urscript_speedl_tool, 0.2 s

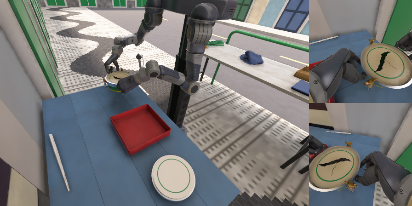R -238 466 838, 32 82 -47, -83 0 -56, 16, tips 13 25 124, 15 68 125, 6 44 72, -10 41 65, -22 40 59. L -151 467 694, -28 81 51, 88 0 48, 16, tips 13 -25 124, 15 -68 125, 6 -44 73, -10 -40 65, -21 -39 58. Base. Camera 577, 4 64 77, 100 -7 0

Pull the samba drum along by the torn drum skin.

speedl(in_tool([0.000, 0.000, 0.000, 0.00, 0.00, 0.00]), a=5) # right
rq_move(214) # right
set_thumb([0.000, 0.000, 0.000]) # right
set_index([0.000, 0.000, 0.000]) # right
set_middle([0.000, 0.000, 0.000]) # right
set_ring([0.000, 0.000, 0.000]) # right
set_little([0.000, 0.000, 0.000]) # right
speedl(in_tool([0.000, 0.000, 0.000, 0.00, 0.00, 0.00]), a=5) # left
rq_move(214) # left
set_thumb([0.000, 0.000, 0.000]) # left
set_index([0.000, 0.000, 0.000]) # left
set_middle([0.000, 0.000, 0.000]) # left
set_ring([0.000, 0.000, 0.000]) # left
set_little([0.000, 0.000, 0.000]) # left
set_base([-0.017, -0.020, -0.01])
